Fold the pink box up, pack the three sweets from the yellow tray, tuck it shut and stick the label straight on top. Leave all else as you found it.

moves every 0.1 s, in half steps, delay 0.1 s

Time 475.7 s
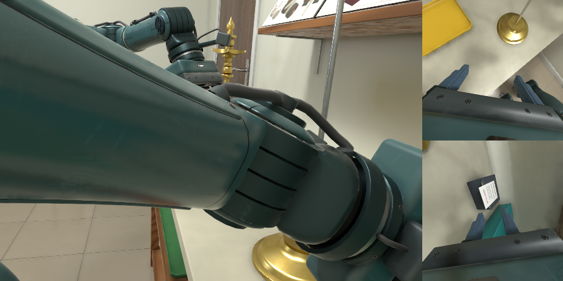C514 R555535302589543515542410507038e460485242 L502531404540586469439500421100e434494479

R530528517499496498500e522508525
R558554531499492498500e544528550
R559556529
R542540516
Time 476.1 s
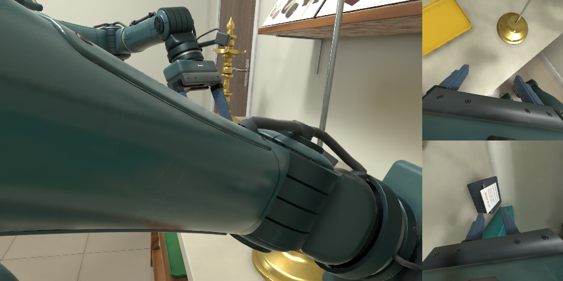C514 R563543306589542518541409509038e466490250 L503531404540586470439500421100e434494479

R532532508
R529526507
R527520506
R525514506
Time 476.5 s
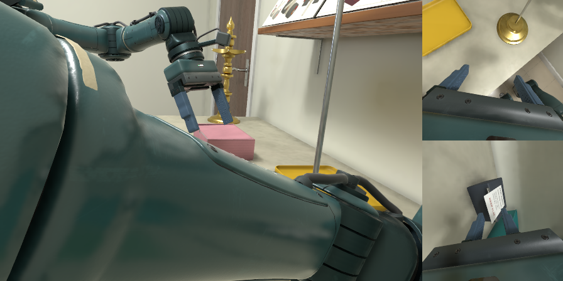C514 R570549308589542518541409509038e470495255 L502531404540586469439500421100e434494479

R526512504
R522512505
R514506502
hold
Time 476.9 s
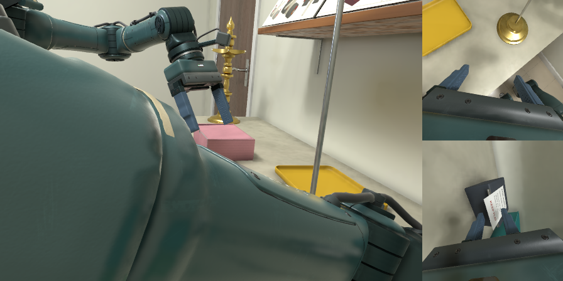C514 R576552309589542518541409509038e472497260 L502531404540586469439500421100e434494479

hold
hold
R500498500500500500462
R500494500
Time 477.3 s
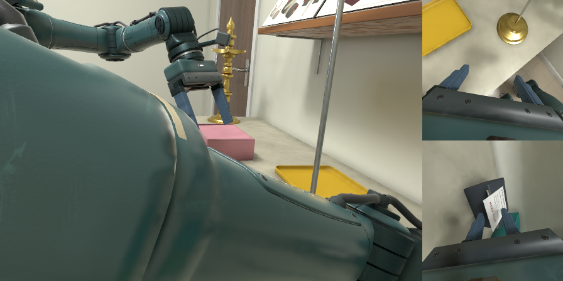C514 R576551309589542518541409509032e472497260 L502531404540586469439500421100e434494479

R500492500
R500490500
hold
hold
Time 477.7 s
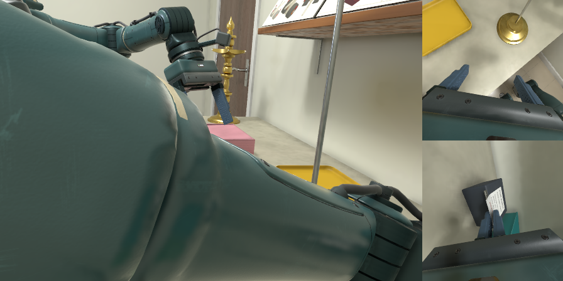C514 R576549309589542518541409509000e472495259 L502531404540586469439500421100e434494479

hold
R497484499 L500500500500500500460
R495464498 L500500500500500500460
R488442497 L500500500500500500460
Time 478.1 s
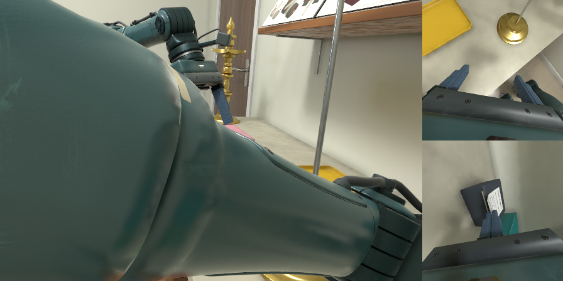C514 R576546309589542518541409509000e472493258 L503531404540586469439500421091e434494479

R481434497e490444483 L500500500500500500460
R475434498500498500500 L500500500500500500460
R461442500501496502500 L500500500500500500460
R429466508501488502500 L500498500500500500460
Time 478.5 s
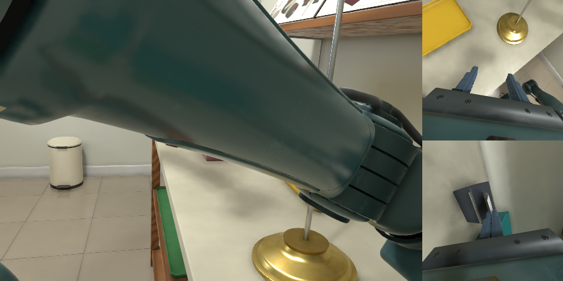C514 R569532309589542519541409509000e468482253 L502531404540586469439500421055e434494479

R399492514500480500500 L500500500500500500460
R386504518500478500500 L499500498500500500460
R382504520500478500500 L499500498500500500463
R381504523500476500500e447504449 L500500500
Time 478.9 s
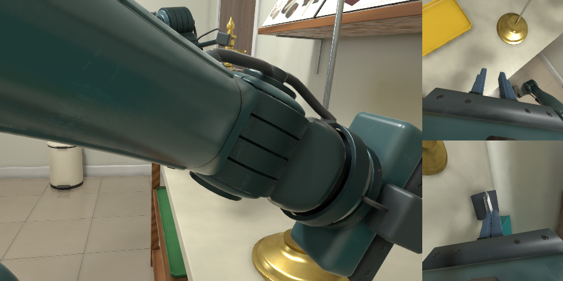C514 R546532312585543532540410515000e457482239 L502531403540586469439500421019e434494479

R383506522500476500500e446506454
R383506522500476500500e445508456
R380506521500476500500
R380506521500476500500
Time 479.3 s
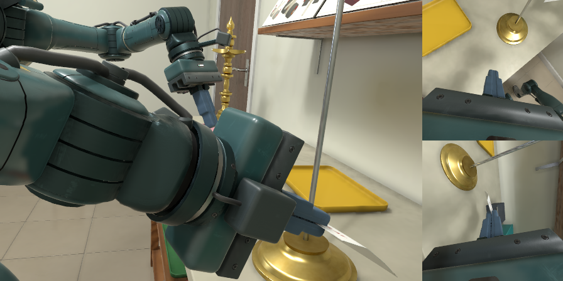C514 R520533317578543546536409522000e445483230 L502531404540586469439500421000e434494479

R390508519500478500500
R431504513500486500500
R476502504500494500500
hold
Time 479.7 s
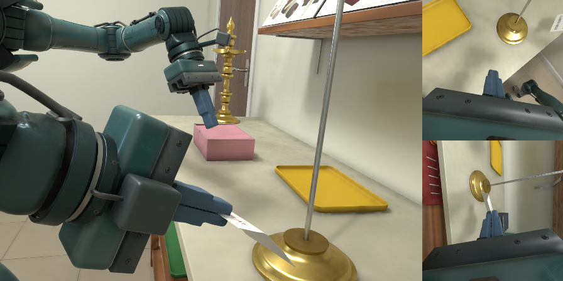C514 R505533320573542554534409525000e437486225 L502531404540586469439500421000e434494479

hold
hold
hold
hold
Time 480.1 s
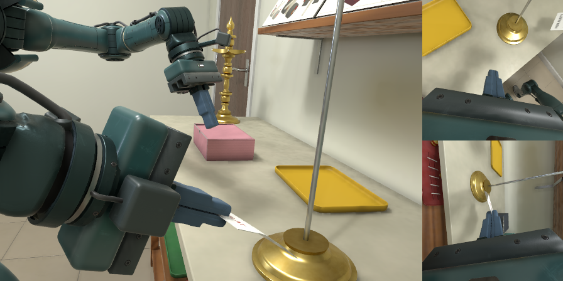C514 R505533320573542554534409526000e437486225 L502531404540586469439500421000e434494479

B500503501
B500507503
B500511505
B501515507
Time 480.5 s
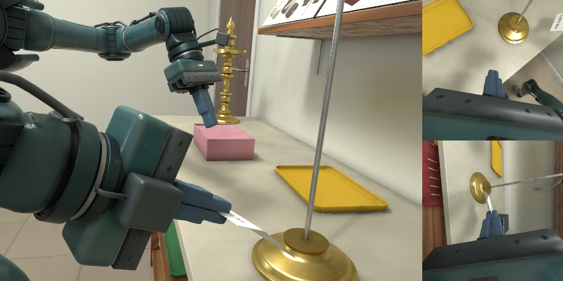C514 R505534323572542555534409526000e438486228 L502531407540586470440500420000e433494482

B501518508
B501521509
B500525511
B500528512
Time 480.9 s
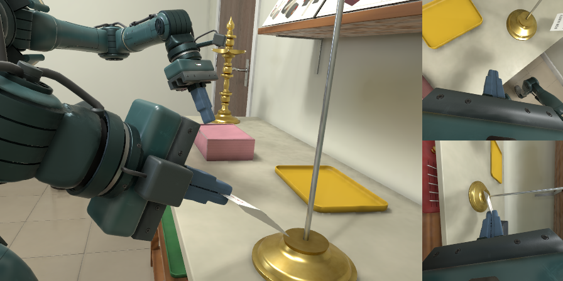C514 R506534336571542557533409527000e441486239 L500531419541586471442500419000e429494492

R499500503 B500530513
B501532514
B501534516
B501535516
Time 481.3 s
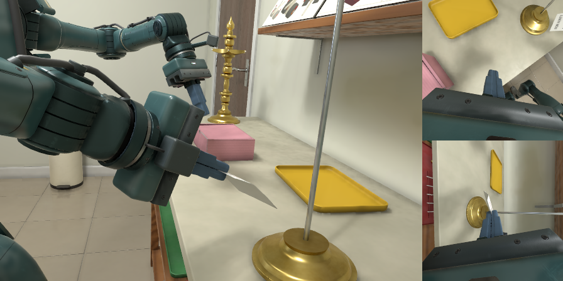C514 R506534355568542560532409528000e446486255 L497531438542586473445500416000e422494508

B501537516
B501538517
B500538517
B500538517
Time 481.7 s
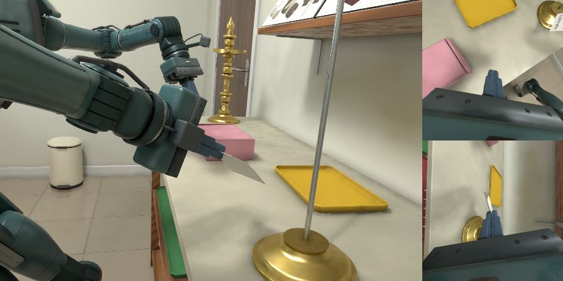C514 R505534377565543563530409530000e450486274 L492531460543586475450500414000e414494526

B501539517
B501538517
B501537517
B501536516
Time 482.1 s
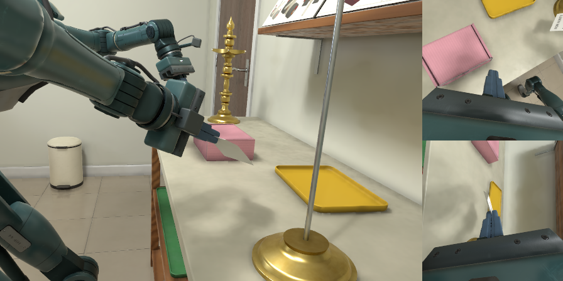C514 R503534400562543566529409531000e454486294 L486531481545586477454500411000e404494543

B501534515
B500532514
B500530513
B500528512
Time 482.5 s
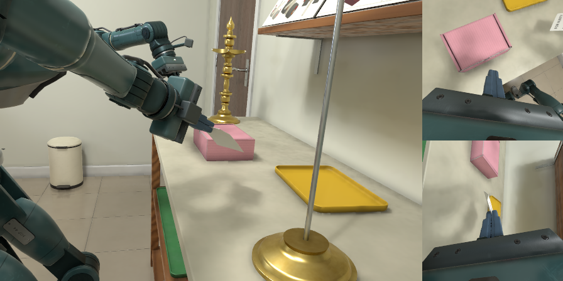C514 R500534419559542569527409533000e455486311 L479531500546586479458500409000e396494558

B501525511
B501521510
B501518508
B500515507
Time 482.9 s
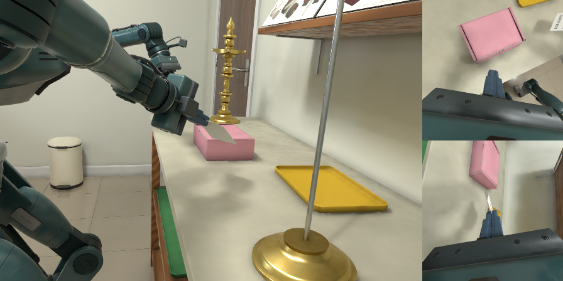C514 R498534432557542571526409533000e457486323 L475531512546586480461500408000e389494568

B500511505
B500507503
B500504501
hold
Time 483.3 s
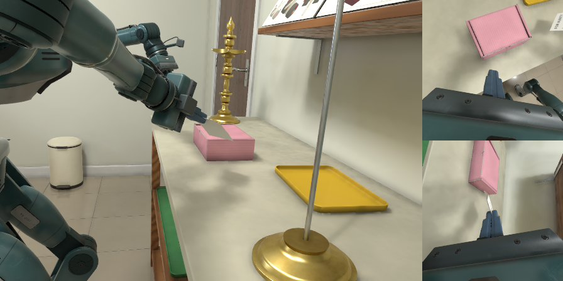C514 R497534437556542571526409534000e457486327 L473531516547586481462500408000e387494571

hold
hold
R508504547502516495500 L528506505499504498500
R513504597507530490500 L556510512498508495500
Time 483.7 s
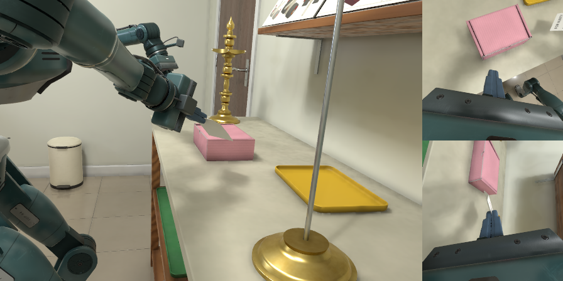C514 R498534440560541569526409532000e461487332 L475531516547586480461500408000e388494571

R514504621508536488500e617534669 L569516517495508494500
R513502617508538488500e591540685 L566514514497508493500
R509502614510538487500e562546687 L564512511497508493500
R509504614510538487500e532550685 L565512513497508493500
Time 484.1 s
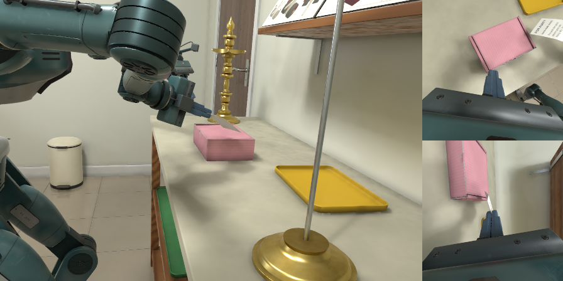C514 R501535465579531552525405519000e482495369 L490535520549583475455500411000e396497569

R509504614508538488500e507548677 L566512514497508493500
R509502612508536488500e484542669 L566512514497508493500
R508504610508536488500 L565512513497510493500
R507504604506534489500 L560510512497508493500
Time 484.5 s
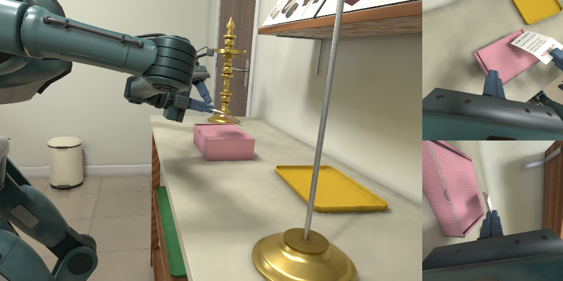C514 R504536490593521529520402507000e479505407 L504537522551580469449500414000e405500565

R504502564504522494500 L538506507
R503500521
hold
hold
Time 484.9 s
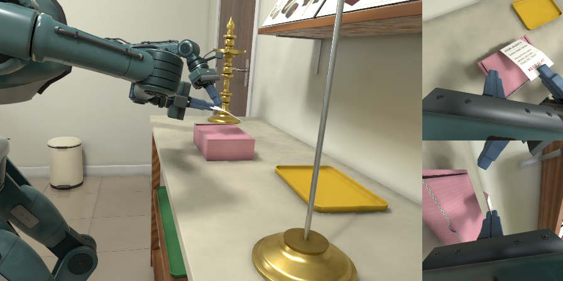C514 R504536498596518520518402503000e474508418 L509538523553579468448500415000e408501563

R503520503 L512506488501506502500
R504540505 L527512473504512505500
R503546503500498500500 L535514465505512506500
R500538500 L532514468505512506500
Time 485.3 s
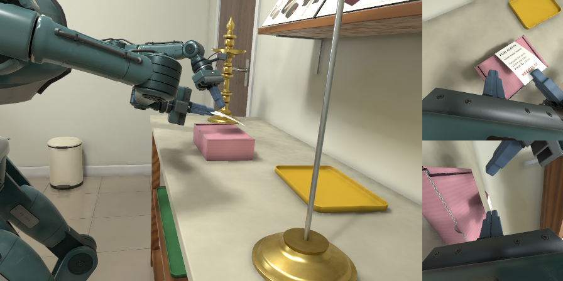C514 R505542499596518521517402504000e473512419 L514540518548581466442500418000e415502559

R495530498 L530512469504512505500
R493526499e495510502 L531512466504512505500
R492524497e495506504 L533512466504512505500
R490522498 L531516466504510505500
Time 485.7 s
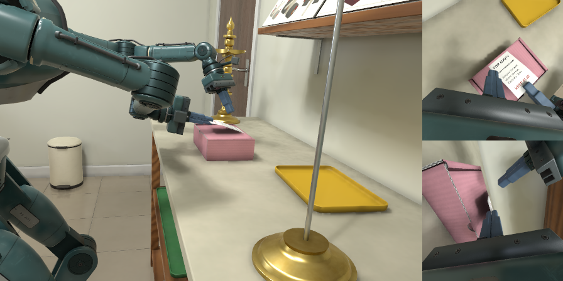C514 R504548498596518521517402504000e472514419 L520543511542584465435500424000e425502551

L524524456502506504500
L518530448e526508469
R500500500 L512534453e516508477
L508532468
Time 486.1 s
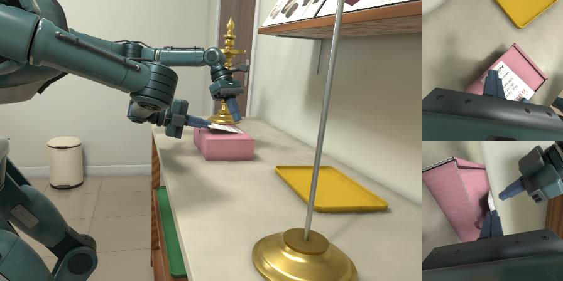C514 R503550498596518521517402504000e471515419 L525549501539585464433500426000e431503544

L504532485
L500528496
L499516498
hold
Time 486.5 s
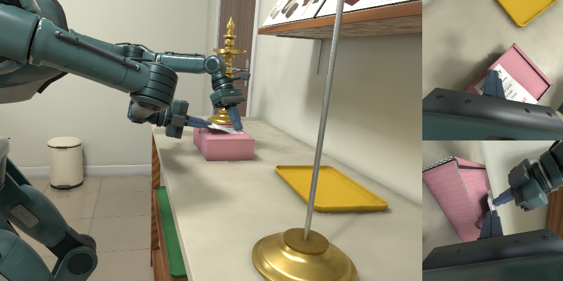C514 R503550498596518521517402504000e471515419 L525553499540584464433500426000e431506542

hold
R498498501502500499513
hold
R498500501500500500500
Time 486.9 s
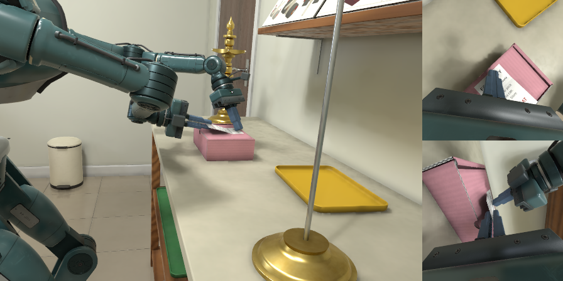C514 R503550498596517521517402503013e471515419 L525553499540584464433500426000e431506542

hold
R483500497497498508500
R455496492495498522500
R454486477491498535500 L496502500
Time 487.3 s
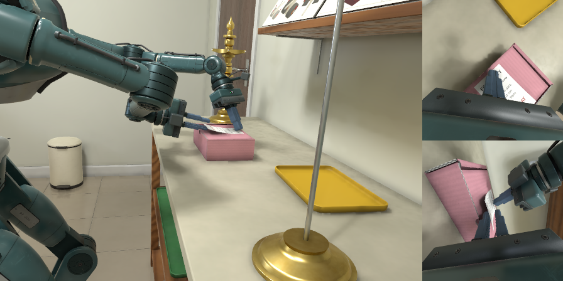C514 R498550497594525522524403506013e472515418 L525553499540584464433500426000e431506542

R480472456489494540500 L490484498
R506460440489492538500 L473478493
R514458434491492533500e537462420 L451490489
R519464435493494527500e529466419 L449514490
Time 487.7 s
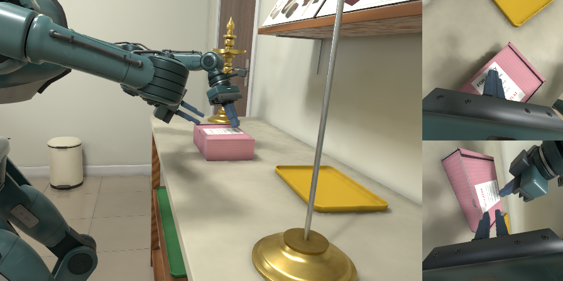C514 R496542486583551523549414514013e479509404 L519551498539585464433500426000e428505547

R527468433494494520500e522468418 L471528493
R532470433495494518500 L492526497
R532472433494494516500 L497516499
R532472433494494516500 L496506500
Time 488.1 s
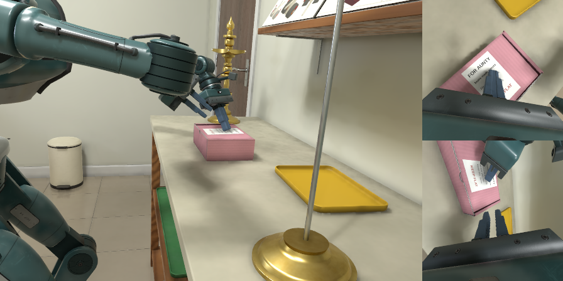C514 R502535471573563525560423520013e483502386 L515554497540584464433500426000e425507549

R531472431495494518500 L492486497
R525476447495494513500 L475480494e489482516
R511488475 L453488488
L449512490
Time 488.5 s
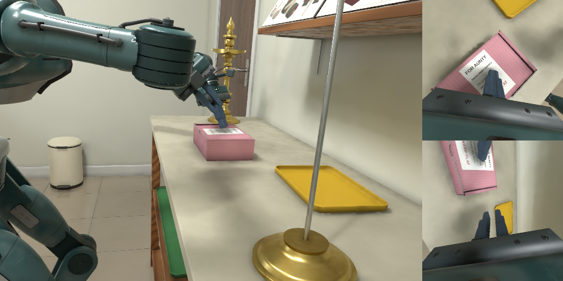C514 R507530461566571526566429525013e482499373 L510551496540585464433500426000e422505553

L472528495
L492526497
L499516498
hold
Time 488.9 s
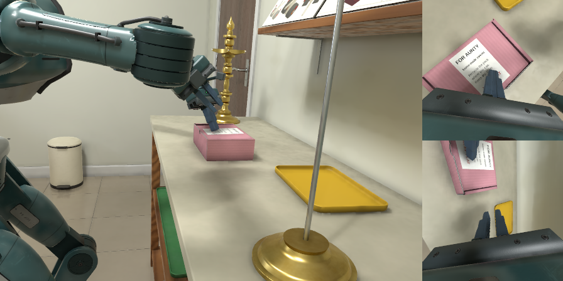C514 R506530461566570525566429525013e482499373 L506554495540584464433500426000e419506554

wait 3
R503502501
hold
R503502501
hold
hold
R502502499500500500540 L496488506501498502540
R502502499500500500540 L491460519501492502540
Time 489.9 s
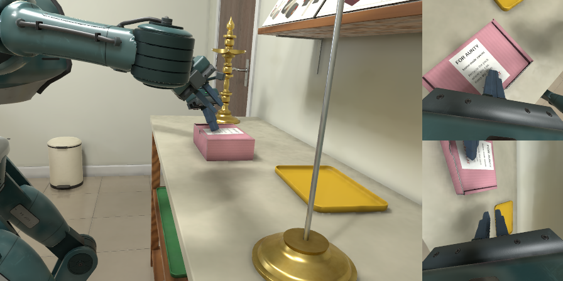C514 R507531461566570525566429525014e482499373 L506554495540584464433500426000e419506555

R500500500500500500540 L483436551498478496540
R498498501500500500533 L471432581497464493540
L463436600497456493539
L464438601497456493500
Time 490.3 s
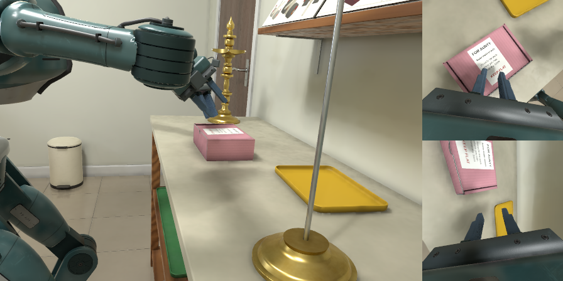C514 R507531461566570525566429525050e482499373 L501541508549583472449501414035e407500564

L463438600496456491500e422468537
L465442592497460493500
L478464558498476496500
L494490520499492498500
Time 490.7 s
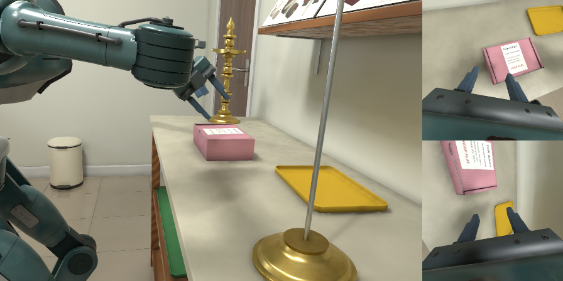C514 R507531461566570525566429525060e482499373 L494528529560579486478500403060e393495570

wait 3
L500500500
hold
R498498501
hold
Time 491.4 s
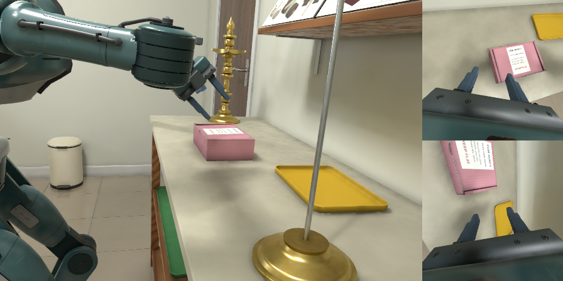C514 R507531461566571525566429525060e482499374 L494528530560579487479500402060e393495570

hold
hold
hold
hold
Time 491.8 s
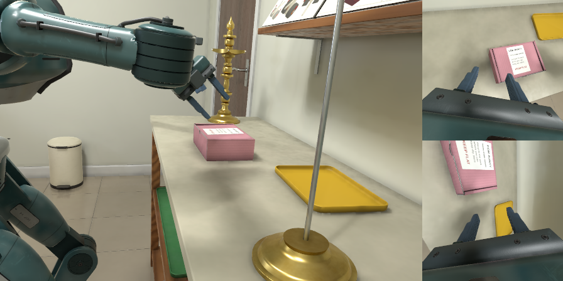C514 R507531461566571525566429525060e482499374 L494528530560579487479500402060e393495570

hold
hold
hold
hold
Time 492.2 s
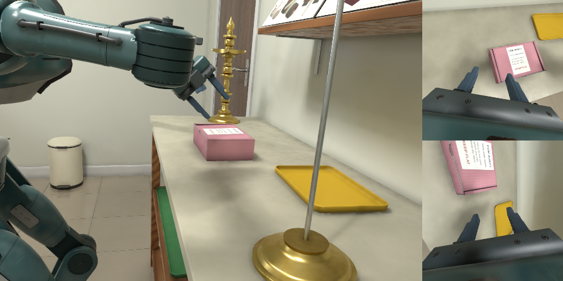C514 R507531461566570525566429525060e482499374 L494528530560579487479500402060e393495570

done
